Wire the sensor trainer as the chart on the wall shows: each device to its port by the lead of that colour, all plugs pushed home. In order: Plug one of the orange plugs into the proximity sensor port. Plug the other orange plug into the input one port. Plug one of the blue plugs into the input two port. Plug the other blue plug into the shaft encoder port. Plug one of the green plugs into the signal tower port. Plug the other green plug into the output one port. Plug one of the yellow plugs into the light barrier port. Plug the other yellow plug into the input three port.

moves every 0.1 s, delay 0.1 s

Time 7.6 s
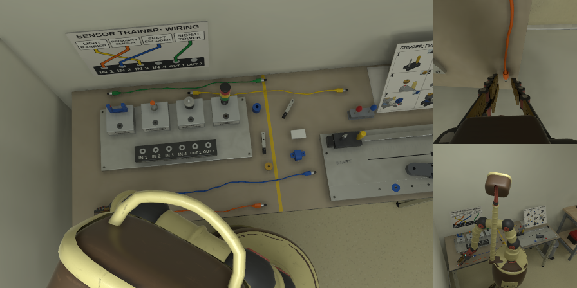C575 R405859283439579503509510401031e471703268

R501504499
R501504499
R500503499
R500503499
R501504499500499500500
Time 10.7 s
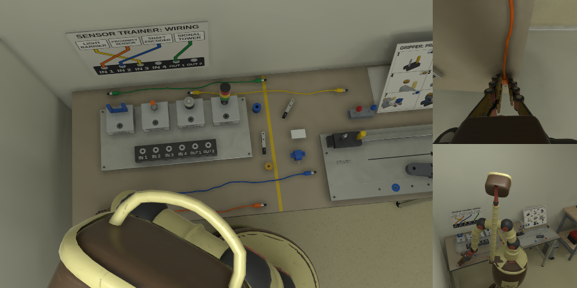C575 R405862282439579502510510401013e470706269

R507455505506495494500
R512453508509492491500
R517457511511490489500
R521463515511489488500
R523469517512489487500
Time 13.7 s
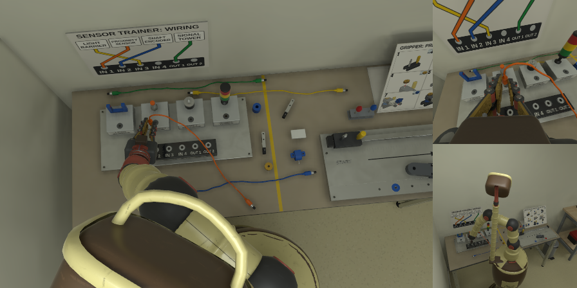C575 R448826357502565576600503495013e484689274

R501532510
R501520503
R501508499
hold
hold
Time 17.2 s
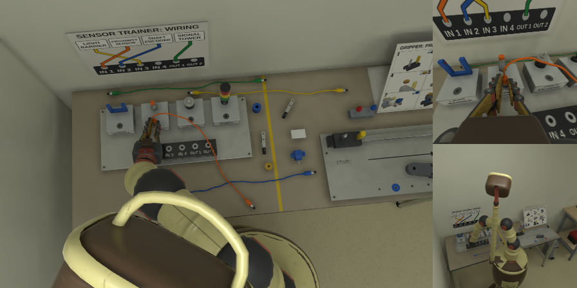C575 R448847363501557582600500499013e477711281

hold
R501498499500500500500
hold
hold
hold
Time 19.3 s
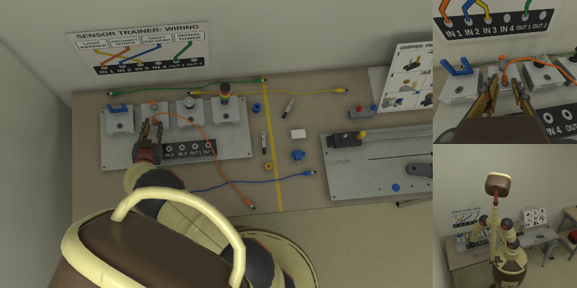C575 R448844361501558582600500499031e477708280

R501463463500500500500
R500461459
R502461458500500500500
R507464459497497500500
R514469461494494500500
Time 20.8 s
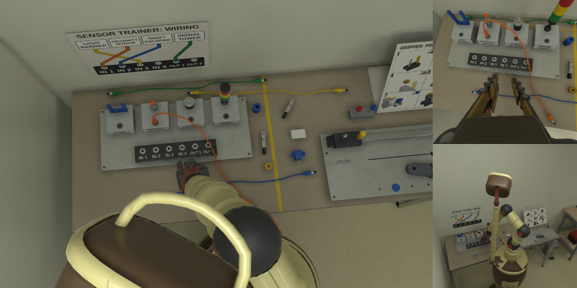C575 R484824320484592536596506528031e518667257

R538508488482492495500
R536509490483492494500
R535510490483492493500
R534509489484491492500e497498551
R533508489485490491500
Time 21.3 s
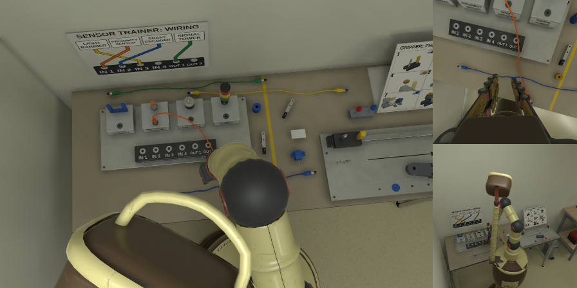C575 R502828315489599505592508539031e521662275

R533507488485490491500
R532508488485490490500
R530509490486490490500
R527510491486490490500
R525512490486490490500
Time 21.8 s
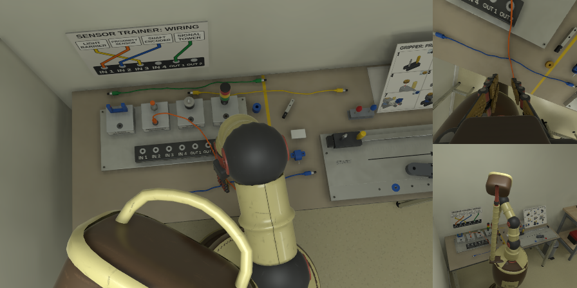C575 R517833310506598479584507554031e522666291

R523514490486490490500
R522516489486489490500
R519519489487489490500
R516521489487489491500
R512526488489491492500
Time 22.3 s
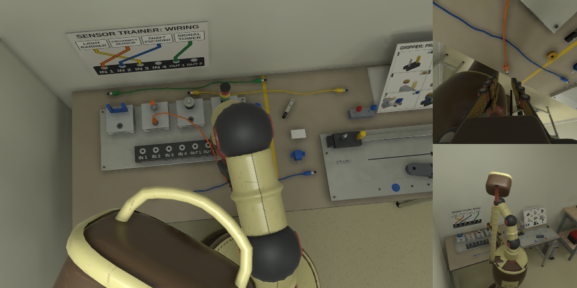C575 R528841305527587459574509566031e518679305

R510529487491493494500
R507529487495496496500
R505523489
R502513493
hold
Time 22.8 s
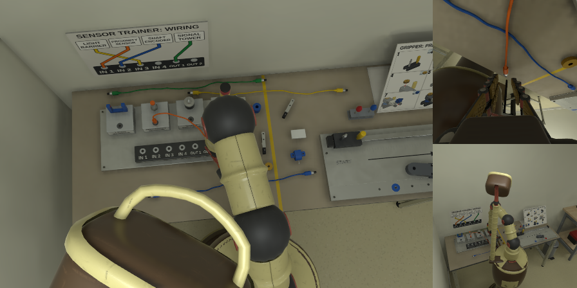C575 R531855300537579452569511571031e512697316

hold
hold
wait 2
R501501499
R501503499500500501500
R501504499501499501500
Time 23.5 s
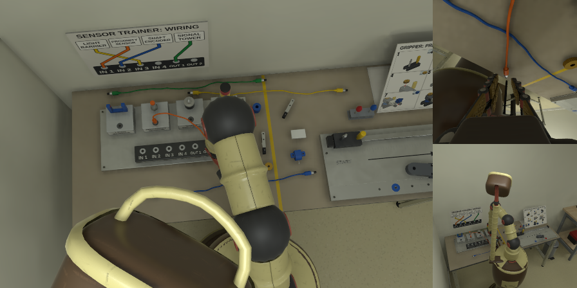C575 R531856300537580452569511571031e512698316

R501503499
R500503499
R500504499
R500504499
R501504499
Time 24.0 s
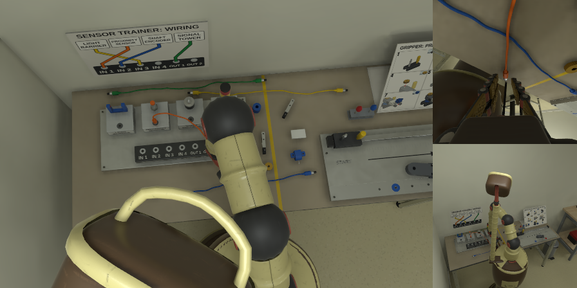C575 R531858300537580453569511572031e511700317

R501504499
R501504499
R501504499
R501504499
R500504498
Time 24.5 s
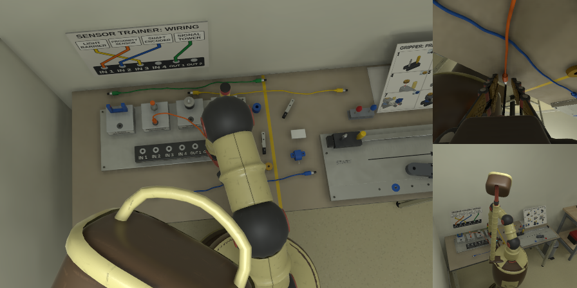C575 R531861300537580453569511572031e511703318

R500504499
R500504499
R501504499
R501499499
hold
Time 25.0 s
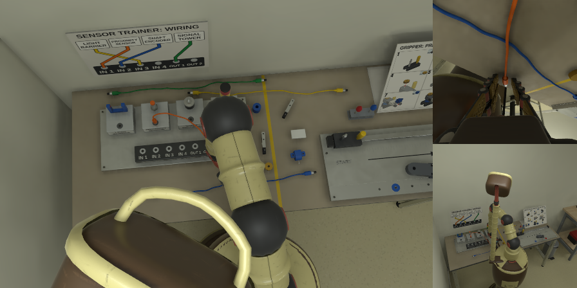C575 R531863300536580453569511572032e511705319

hold
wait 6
R501499499500500500468
hold
hold
hold
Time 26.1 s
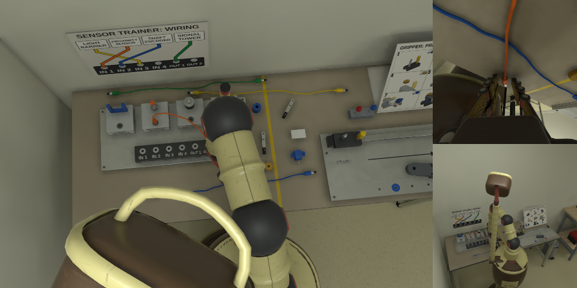C575 R531863300536580453569511572032e511704319

hold
R501499499501500500500
hold
hold
hold
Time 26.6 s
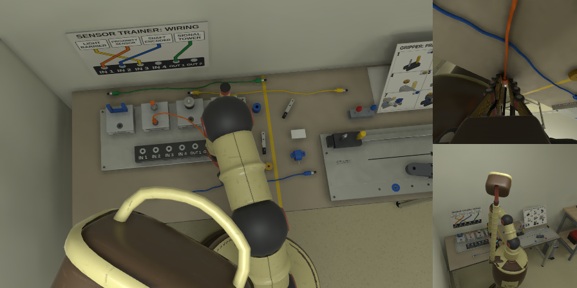C575 R531863300536581453569511572014e511704319

hold
hold
hold
R500492499501501500500
R500481499503503502500
R499468499506507504500
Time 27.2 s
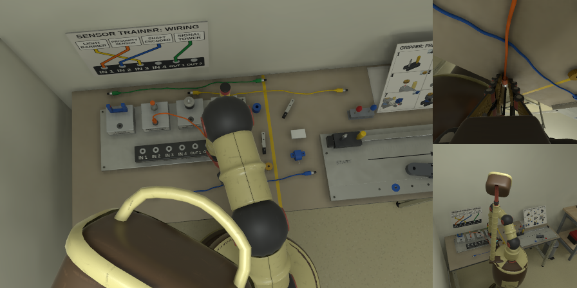C575 R531862300536581453569511572013e511703318

R498460499509511505500
R495457501512513506500
R490458503513512507500
R485461505514511507500
R480463508515510507500
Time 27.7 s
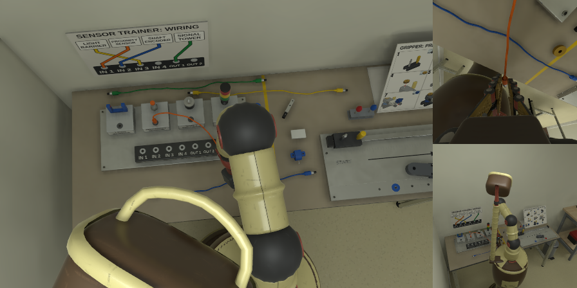C575 R529844301521591464580506560013e520679304

R476466509516509508500
R472469510517507508500
R470471511517507508500
R468472512517506509500
R466473513517506510500
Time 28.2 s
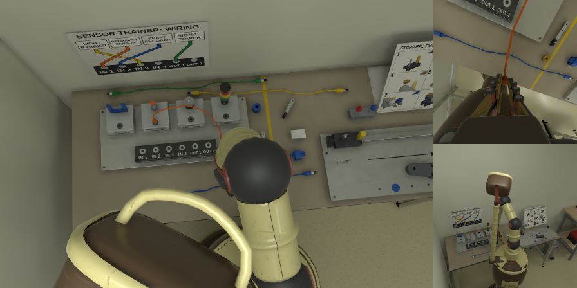C575 R516827306505599491588500548013e522660281

R466473513517505510500
R464473514517505509500
R461474514518505509500
R455476513518504510500
R450478513517503510500
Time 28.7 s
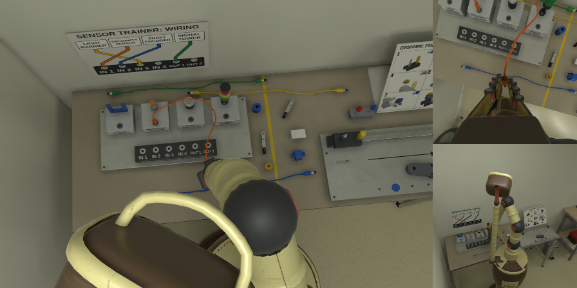C575 R498814313490597522592501540013e521650264

R444480513517503510500
R441483512516502509500
R440488511516502509500
R440492510515502508500
R440495509514502507500
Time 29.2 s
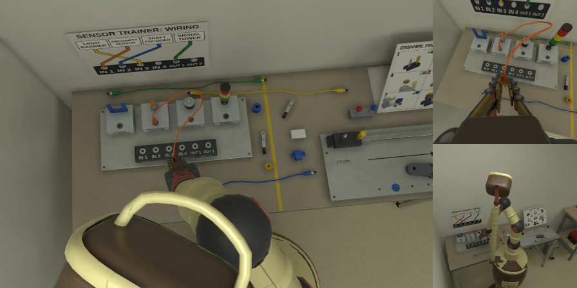C575 R471806320478584550594504535013e510650259

R440496510514502507500
R441500511514503506500
R444507512514504506500
R454520513512506503500
R469537515510507500500
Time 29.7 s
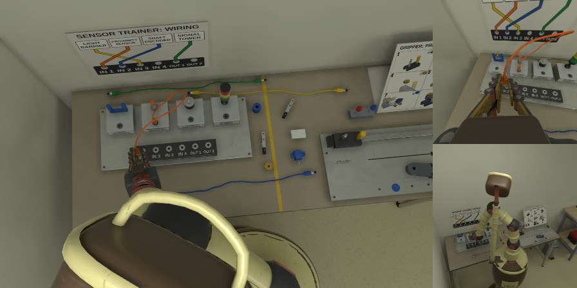C575 R441806326475567570595506529013e487661260

R486549516507508498500
R502555515505506498500
R510555512503504498500
R513554510
R511548507
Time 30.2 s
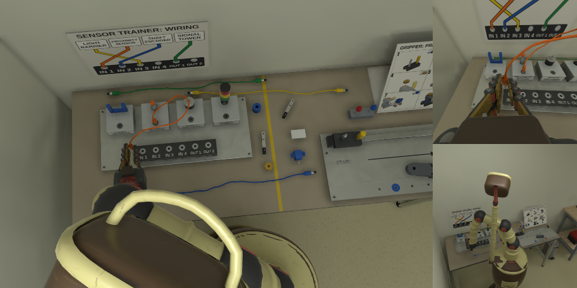C575 R434829335485559580598500518013e464687269

R507538504
R503525501
hold
R501502498
hold
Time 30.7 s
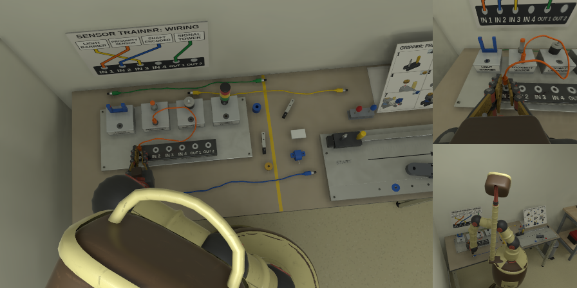C575 R437846338486558580598500518013e459702276

hold
hold
hold
hold
hold
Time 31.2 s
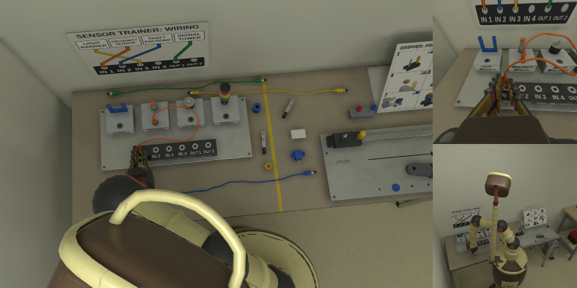C575 R437846338486559580598500518013e459702276

hold
hold
hold
hold
hold
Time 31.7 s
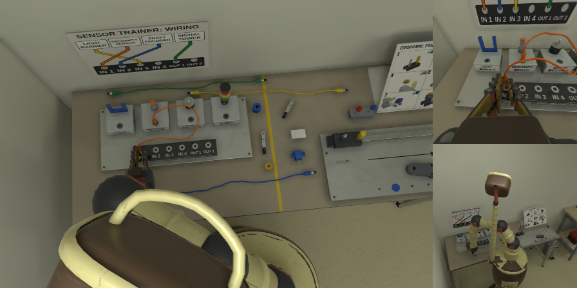C575 R437846337486559580598500518013e459702276

hold
hold
hold
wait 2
R502499499
R503500499499500500500
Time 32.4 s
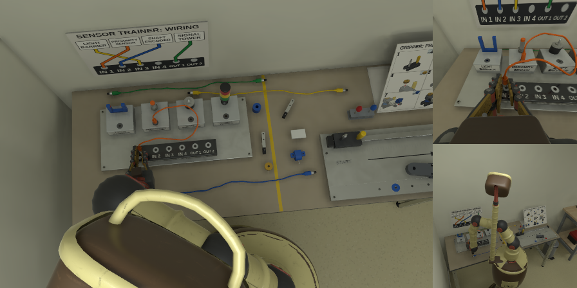C575 R437846337486559580598500518013e459702276

R503502499
R502503499
R502504499
R501503499
R501503499
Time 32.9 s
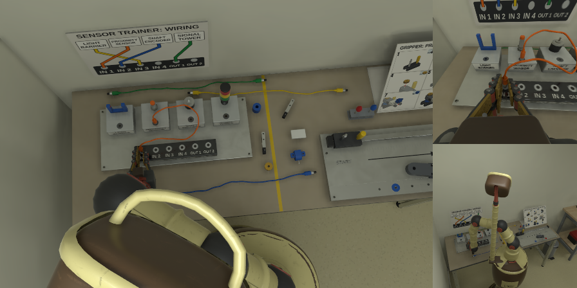C575 R438848338486560579598500518013e459704277

R501503499
R501504498
R501505498
R502506498
R502507498
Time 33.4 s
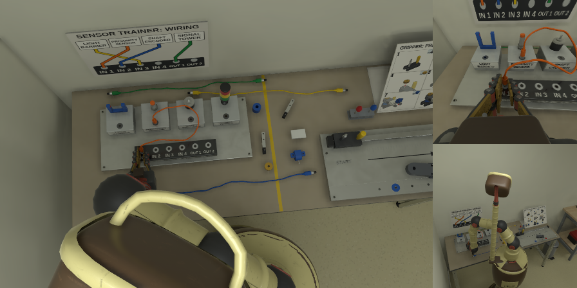C575 R438850338486559580598500518013e458706277

R503508498
R503510497
R504510498
R504510497
R501498499499500500500
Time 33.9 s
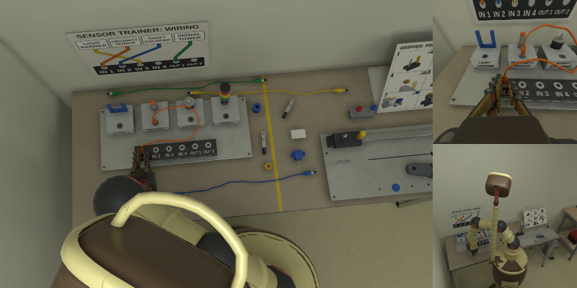C575 R438852338485557581598500518013e457709277

R501498499498500499500
hold
hold
hold
hold
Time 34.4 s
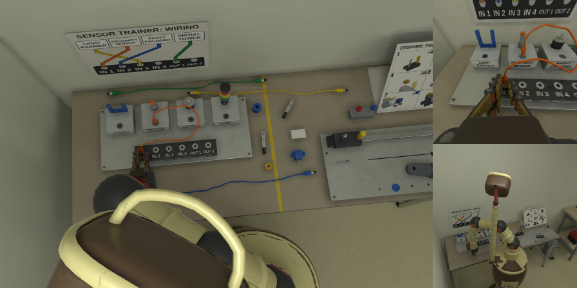C575 R438852338486558580598500518013e458708277

R503502498499500500500
R503505497
R503504497
R502502498
R502501498
hold
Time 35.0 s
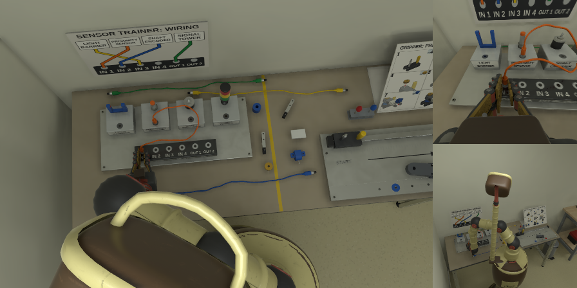C575 R438852338485558580598501518013e458708277

hold
R501498499500500500500
hold
hold
hold
R501498499500500500518
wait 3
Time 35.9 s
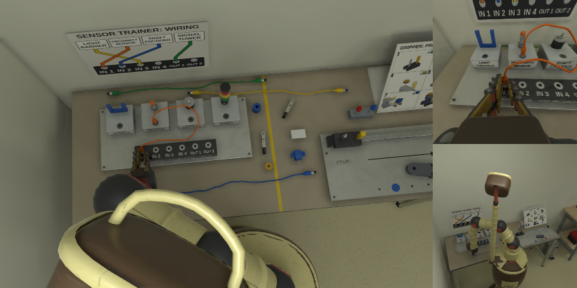C575 R438852338485559580598501518013e458708277

hold
hold
hold
hold
hold
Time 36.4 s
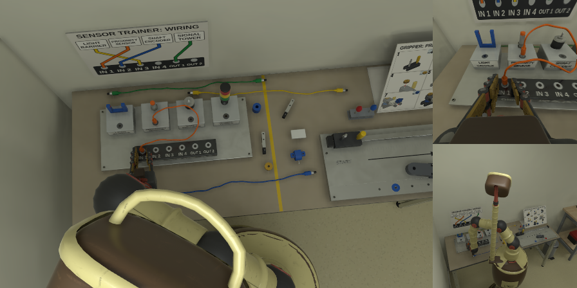C575 R438852338485559580598501518031e458708277

hold
R501498498499500499500
hold
R502494491
R504489480
R508482467500501500500
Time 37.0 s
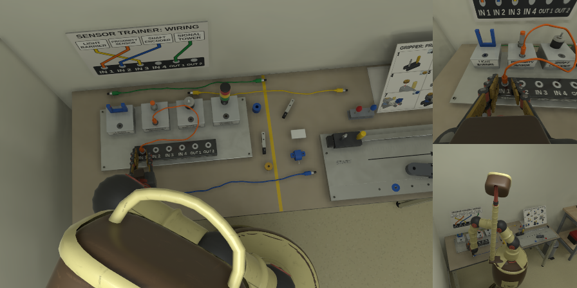C575 R438851336486560579598500518031e458706277

R511479458499503500500
R512482463495506500500
R509489476490510500500
R506494488486513502500
R505497493484513504500
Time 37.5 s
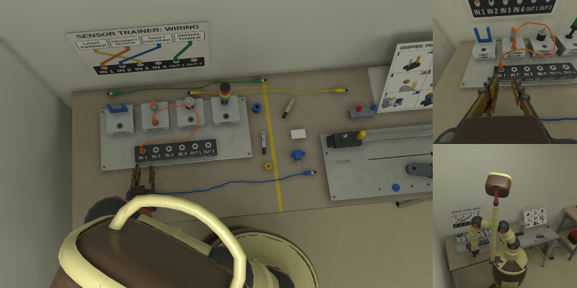C575 R443843320493567574600502508031e458695265

R504497495483512505500
R504497494483512506500
R504497494483511507500
R504498494483511507500
R503498495483510508500
